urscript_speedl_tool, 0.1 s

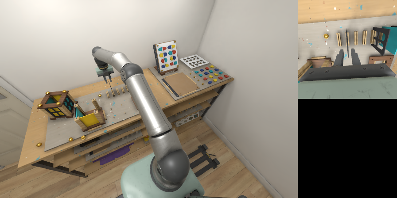R -313 562 663, 0 100 0, 90 0 44, 22. Base. Camera 726, 0 76 65, 100 0 0

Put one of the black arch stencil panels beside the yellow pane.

speedl(in_tool([0.001, -0.002, 0.025, 0.01, -0.02, 0.02]), a=5)
rq_move(204)
set_base([0.000, 0.000, 0.00])
